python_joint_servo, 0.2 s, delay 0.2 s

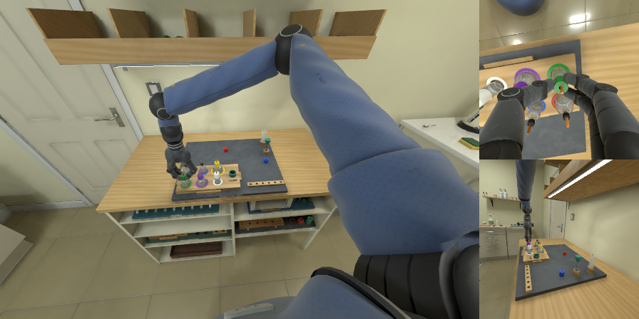R joints 107 17 -113 104 -66 10 114, 727 39 102, 2 4 -100, 47 88 5, 13, tips 0 -18 175, 15 16 177, -15 18 177. Torso joints 710. Base. Head -20 41. Camera 137 -33 674, 70 -26 -66, -34 -94 0
arm.servo_j([1.875, 0.291, -1.979, 1.810, -1.150, 0.183, 1.994])
arm.gripper.move(0.013)
arm.move_thumb(0.000, -0.018, 0.175)
arm.move_index(0.015, 0.016, 0.177)
arm.move_middle(-0.015, 0.018, 0.177)
torso.move(0.710)
base.move(0.000, 0.000, 0.000)
head.move(-0.352, 0.718)

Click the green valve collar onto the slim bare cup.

arm.servo_j([1.861, 0.289, -1.984, 1.804, -1.145, 0.171, 1.989])
arm.gripper.move(0.000)
arm.move_thumb(0.000, 0.006, 0.164)
arm.move_index(0.015, -0.005, 0.168)
arm.move_middle(-0.015, -0.004, 0.168)
